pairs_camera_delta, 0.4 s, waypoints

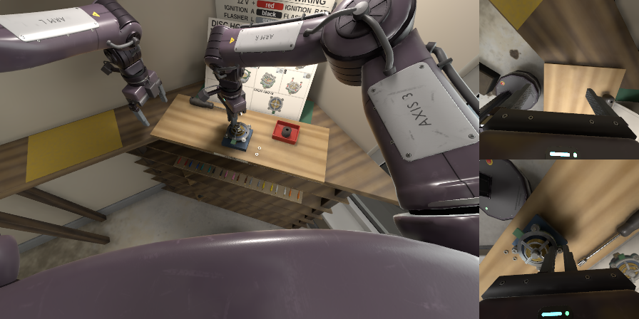R -27 -144 678, 0 50 87, -52 -74 43, 15. L -296 -173 651, 0 50 87, 32 -82 47, 110. Base. Camera 590, 0 -50 -86

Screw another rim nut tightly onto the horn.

R: position x=-2 y=+0 z=-1 rotation rx=-0.1 ry=-3.3 rz=-5.9 grip=-15 | L: position x=-1 y=+0 z=+0 | base forward=+0 left=+0 turn_left=+0.0
